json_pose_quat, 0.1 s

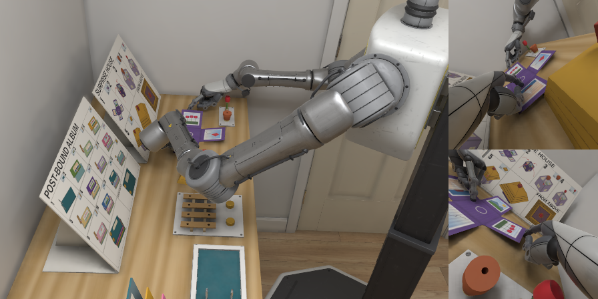R 725 -217 2, 20 14 -97, 80 55 24, 0, tips 27 86 101, 30 119 131, 6 42 75, -11 41 63. L 675 51 -8, 8 -22 -97, -31 92 -24, 0, tips 27 -85 102, 31 -120 129, 5 -43 70, -11 -41 64. Base. Camera -61 1054 975, 38 -70 -61, -85 -52 6
{"right": {"position": [0.725, -0.217, 0.002], "rotation": [0.058, 0.462, 0.878, 0.109], "gripper": 0.000, "thumb": [0.027, 0.086, 0.101], "index": [0.030, 0.119, 0.131], "middle": [0.006, 0.042, 0.075], "ring": [-0.011, 0.041, 0.063]}, "left": {"position": [0.675, 0.051, -0.008], "rotation": [0.022, -0.159, 0.980, -0.116], "gripper": 0.000, "thumb": [0.027, -0.085, 0.102], "index": [0.031, -0.120, 0.129], "middle": [0.005, -0.043, 0.070], "ring": [-0.011, -0.041, 0.064]}, "base": [0.000, 0.000, 0.000]}

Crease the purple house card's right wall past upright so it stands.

{"right": {"position": [0.721, -0.210, 0.019], "rotation": [0.061, 0.461, 0.878, 0.112], "thumb": [0.027, 0.085, 0.102], "index": [0.032, 0.119, 0.131], "middle": [0.006, 0.042, 0.072]}, "left": {"position": [0.675, 0.051, -0.010], "rotation": [0.022, -0.159, 0.981, -0.111], "index": [0.030, -0.117, 0.130], "middle": [0.006, -0.043, 0.069]}}
